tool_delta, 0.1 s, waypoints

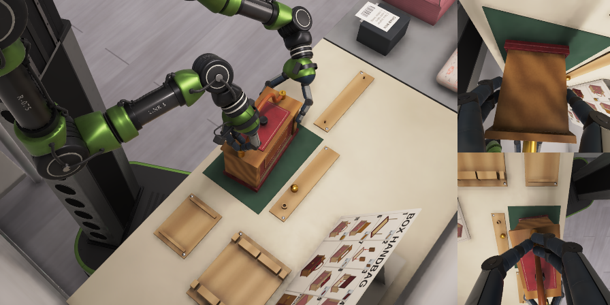R -13 1060 640, -1 100 1, -82 -1 58, 0, tips 0 -9 145, 12 5 144, -12 5 144. L 98 1167 816, -44 59 -68, 84 0 -54, 94, tips 0 56 146, 12 -55 147, -12 -55 147. Base. Camera 2039, -4 86 50, 100 4 0

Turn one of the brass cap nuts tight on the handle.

R501500501502499594504t500500500i500508504m500506504 L501500499500500499486t500490501i500509501m500509501
